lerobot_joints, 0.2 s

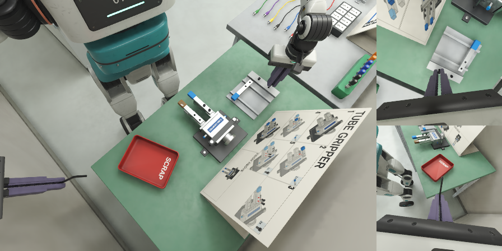R joints 77 91 -76 103 -58 76 -65, 404 -364 141, 16 55 -82, 96 -28 0, 4. L joints 114 71 -125 105 -86 77 -9, 420 397 52, 0 0 -100, -64 -76 0, 8. Torso joints 359. Base. Camera 605 -102 703, -28 20 -94, 51 86 3
{"right_j1.pos": 77.4, "right_j2.pos": 90.7, "right_j3.pos": -75.6, "right_j4.pos": 103.1, "right_j5.pos": -58.2, "right_j6.pos": 75.7, "right_j7.pos": -64.9, "right_grip.pos": 3, "left_j1.pos": 113.6, "left_j2.pos": 71.4, "left_j3.pos": -124.6, "left_j4.pos": 105.1, "left_j5.pos": -85.9, "left_j6.pos": 76.5, "left_j7.pos": -9.2, "left_grip.pos": 6, "t1.pos": 359.0, "forward.pos": 0.0, "left.pos": 0.0, "turn_left.pos": 0.0}

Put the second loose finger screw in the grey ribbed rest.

{"right_j1.pos": 77.4, "right_j2.pos": 90.7, "right_j3.pos": -75.6, "right_j4.pos": 103.1, "right_j5.pos": -58.2, "right_j6.pos": 75.7, "right_j7.pos": -65.0, "right_grip.pos": 0, "left_j1.pos": 112.4, "left_j2.pos": 71.3, "left_j3.pos": -124.8, "left_j4.pos": 104.9, "left_j5.pos": -86.5, "left_j6.pos": 75.2, "left_j7.pos": -9.1, "left_grip.pos": 0, "t1.pos": 359.0, "forward.pos": -0.2, "left.pos": 0.0, "turn_left.pos": 0.0}
